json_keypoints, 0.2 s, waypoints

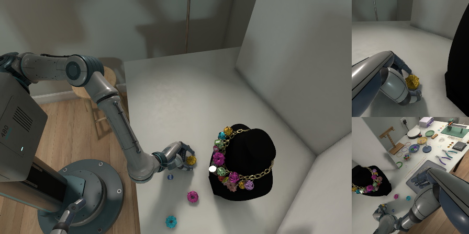R 470 -312 351, 37 69 -62, 61 -68 -40, 93, tips 15 -10 122, 21 103 119, 4 105 123, -13 105 119, -28 101 98. L 666 -52 13, 69 -15 -71, -19 -98 2, 26, tips 16 -16 122, 15 -79 123, 6 -36 87, -9 -31 78, -18 -32 70. Camera 594 -355 764, 3 55 -84, 100 -4 1
{"right": {"points": [425.8, -395.0, 425.2, 435.9, -273.1, 373.9, 504.7, -350.4, 328.3], "thumb": [14.8, -9.7, 122.0], "index": [21.3, 103.4, 119.1], "middle": [4.0, 105.1, 122.9], "ring": [-12.5, 105.4, 119.5], "little": [-28.4, 101.5, 98.4]}, "left": {"points": [583.0, -33.9, 97.9, 661.6, -74.2, 13.5, 670.3, -28.9, 12.6], "thumb": [15.7, -16.4, 122.2], "index": [15.2, -78.8, 122.9], "middle": [6.3, -36.2, 87.0], "ring": [-8.7, -31.3, 78.0], "little": [-18.5, -31.9, 70.4]}}

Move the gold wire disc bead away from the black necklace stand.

{"right": {"points": [425.9, -394.9, 425.1, 436.0, -273.0, 373.8, 504.9, -350.4, 328.3]}, "left": {"points": [583.1, -34.0, 97.8, 662.4, -70.6, 13.3, 669.7, -32.6, 12.6], "thumb": [15.2, -21.5, 122.3], "index": [15.3, -71.8, 123.0], "middle": [6.3, -36.3, 86.3], "ring": [-8.0, -31.6, 78.0], "little": [-17.7, -31.9, 69.3]}}
